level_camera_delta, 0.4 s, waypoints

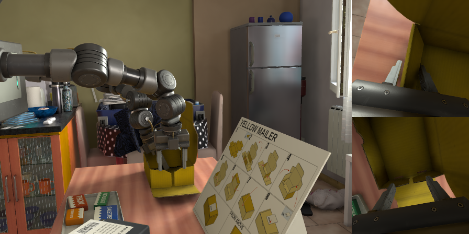R -25 340 1160, -2 98 17, 99 -1 16, 72. L -58 400 1378, 41 91 9, 17 2 -99, 40. Base. Camera 420, -1 15 99, 100 4 0

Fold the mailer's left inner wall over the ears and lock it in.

R500510501499500502501 L511503502497502511472 B500500500
